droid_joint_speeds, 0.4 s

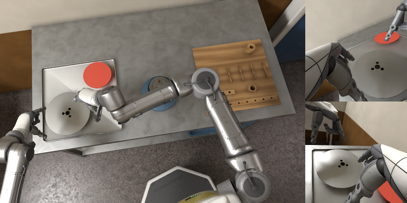R joints 93 28 -79 96 59 -51 75, 659 194 114, -4 29 -96, 86 50 12, 74, tips 9 -10 133, 16 112 134, 6 47 80, -11 44 71. L joints 57 83 -49 102 97 -46 18, 686 379 102, 3 -31 -95, -94 31 -14, 74, tips 9 10 133, 16 -112 134, 7 -47 80, -10 -43 71. Torso joints 542. Base. Camera 261 50 1138, 27 -12 -95, -45 -89 -2

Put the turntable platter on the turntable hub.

[-0.10, -0.11, 0.03, 0.02, -0.38, -0.41, 0.80, 0.29, 0.000, 0.000, 0.000, 0.000, 0.000, 0.000, 0.000, 0.000, 0.000, 0.000, 0.000, 0.000, 0.11, -0.24, -0.01, -0.40, 0.15, -0.24, -0.11, 0.29, 0.000, 0.000, 0.000, 0.000, 0.000, 0.000, 0.000, 0.000, 0.000, 0.000, 0.000, 0.000, 0.000, 0.000, 0.000, 0.000]
